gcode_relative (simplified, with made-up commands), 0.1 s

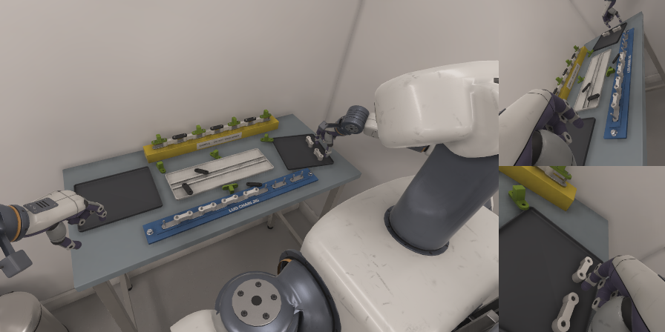R 567 -400 53, 0 0 -100, 97 -24 0, 45, tips 15 6 124, 15 87 125, 7 44 74, -10 40 66, -21 39 59. L 419 410 201, 13 -22 -97, -49 84 -26, 34, tips 15 -13 124, 15 -80 125, 7 -43 74, -10 -40 66, -22 -39 60. Base. Camera -21 321 712, 62 -41 -67, -49 -87 8

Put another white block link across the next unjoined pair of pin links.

T1 G91 G1 X0.4 Y0.4 Z-7.0 A0.0 B0.0 C0.0 S44.6
T2 G91 G1 X0.0 Y0.0 Z0.0 A0.0 B0.0 C0.0 S34.5
